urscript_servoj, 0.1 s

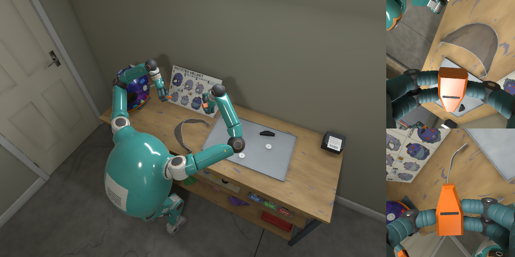R joints 110 62 -37 97 -71 99 8, 492 -101 1142, 12 45 -89, -46 -77 -45, 24, tips 0 -22 129, 12 19 130, -12 19 130. L joints 108 75 -38 108 -51 97 110, 397 137 1139, -9 -47 -88, 78 52 -36, 24, tips 0 22 129, 12 -19 130, -12 -19 130. Torso joints 403. Base. Camera -317 -706 2211, 46 41 -79, 62 -78 -5
servoj([1.9171, 1.0899, -0.6425, 1.6969, -1.2453, 1.7302, 0.1326]) # right
rq_move(206) # right
set_thumb([0.000, -0.022, 0.129]) # right
set_index([0.012, 0.019, 0.130]) # right
set_middle([-0.012, 0.019, 0.130]) # right
servoj([1.8870, 1.3111, -0.6583, 1.8781, -0.8819, 1.6996, 1.9198]) # left
rq_move(206) # left
set_thumb([0.000, 0.022, 0.129]) # left
set_index([0.012, -0.019, 0.130]) # left
set_middle([-0.012, -0.019, 0.130]) # left
set_torso([0.403])
set_base([0.000, 0.000, 0.0000])

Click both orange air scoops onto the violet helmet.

servoj([1.9132, 1.0936, -0.6404, 1.6961, -1.2441, 1.7293, 0.1279]) # right
rq_move(235) # right
set_thumb([0.000, -0.013, 0.126]) # right
set_index([0.012, 0.011, 0.127]) # right
set_middle([-0.012, 0.009, 0.126]) # right
servoj([1.8914, 1.3046, -0.6619, 1.8753, -0.8849, 1.7009, 1.9234]) # left
rq_move(236) # left
set_thumb([0.000, 0.009, 0.122]) # left
set_index([0.012, -0.007, 0.125]) # left
set_middle([-0.012, -0.007, 0.125]) # left
set_base([-0.004, 0.011, 0.0136])
